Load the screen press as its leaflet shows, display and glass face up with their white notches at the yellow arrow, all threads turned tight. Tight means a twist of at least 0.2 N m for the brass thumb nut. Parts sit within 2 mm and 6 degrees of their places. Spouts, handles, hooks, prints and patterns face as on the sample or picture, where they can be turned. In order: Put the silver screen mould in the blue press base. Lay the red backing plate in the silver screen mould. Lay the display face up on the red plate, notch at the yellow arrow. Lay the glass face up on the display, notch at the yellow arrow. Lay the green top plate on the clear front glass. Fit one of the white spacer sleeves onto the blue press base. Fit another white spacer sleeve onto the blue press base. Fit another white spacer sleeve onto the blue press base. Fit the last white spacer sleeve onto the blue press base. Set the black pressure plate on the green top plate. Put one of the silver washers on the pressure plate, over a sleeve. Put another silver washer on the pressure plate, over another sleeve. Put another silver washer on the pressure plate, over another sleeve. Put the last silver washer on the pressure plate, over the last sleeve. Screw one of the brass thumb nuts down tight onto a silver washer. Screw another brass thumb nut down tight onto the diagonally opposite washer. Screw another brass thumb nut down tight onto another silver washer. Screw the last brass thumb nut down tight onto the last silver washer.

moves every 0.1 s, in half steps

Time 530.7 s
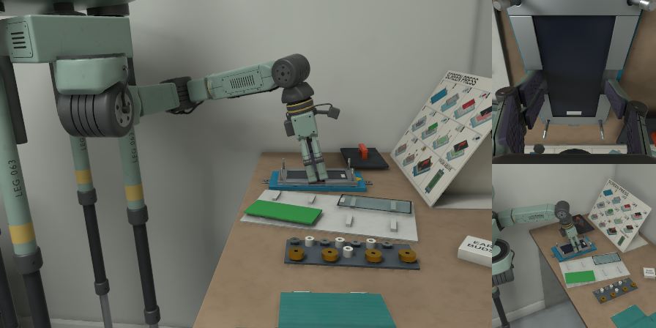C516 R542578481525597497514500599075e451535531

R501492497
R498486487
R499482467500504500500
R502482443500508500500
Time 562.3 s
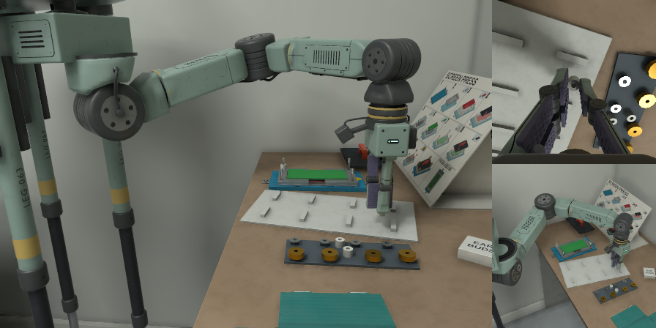C516 R561572418500600500497499400013e507510489

R536480606502482499500
R529482606502484499500
R525484611500482500500
R518486611501482502500
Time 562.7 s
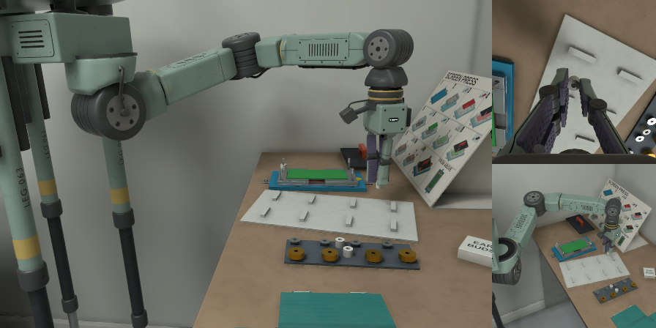C516 R567568442500600499511499401013e499509500

R511488611503482501500
R505488610502482499500
R497490613500482500500
R491492610500484500500
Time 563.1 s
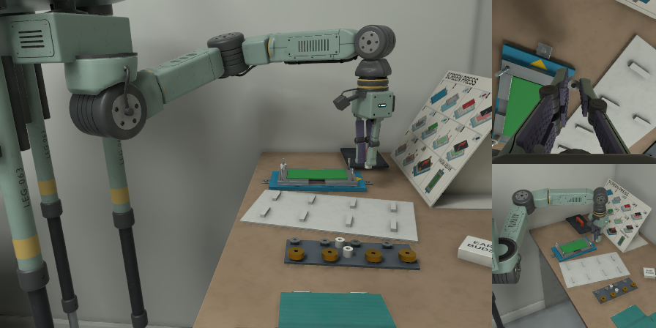C516 R567565467500600499524500403013e489509509

R487494608500484500500e450492537
R483498596501484502500
R482500580503488501500
R485506556502492499500
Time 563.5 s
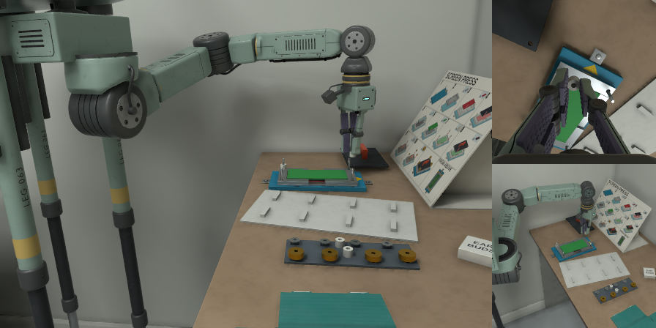C516 R564565486500600500534500406013e479508516

R491506530500496500500
R496506512
hold
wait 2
R500502500
